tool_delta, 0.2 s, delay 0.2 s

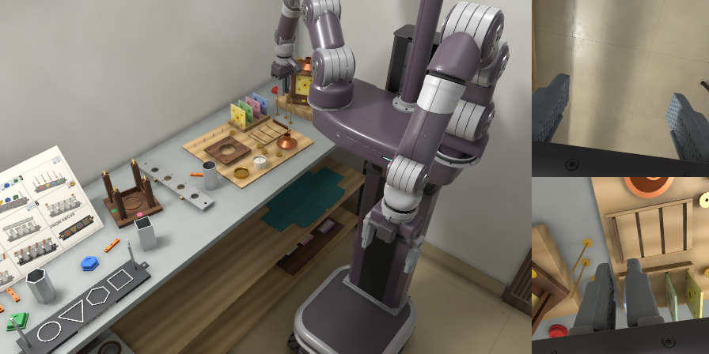R 61 912 1591, -1 100 0, -71 0 -70, 16. L 258 775 651, 0 100 0, 75 0 -66, 94. Base. Camera 1108, -1 65 76, 100 1 0

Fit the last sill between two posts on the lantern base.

R499502523500500500503 L499499500 B500500500
